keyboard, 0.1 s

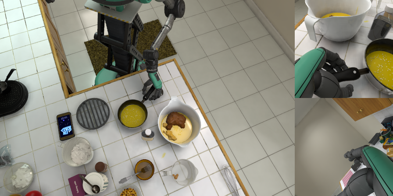R -230 393 515, 90 6 -42, -42 -3 -91, 96, tips 15 -12 123, 21 106 124, 4 106 125, -13 107 122, -28 104 102. L 22 1013 424, -45 79 -42, -79 -14 60, 34, tips 16 -25 123, 21 -72 126, 4 -75 125, -12 -74 122, -27 -76 109. Camera 1063, 2 93 37, 100 -2 0

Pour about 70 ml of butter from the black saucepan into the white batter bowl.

L> z4
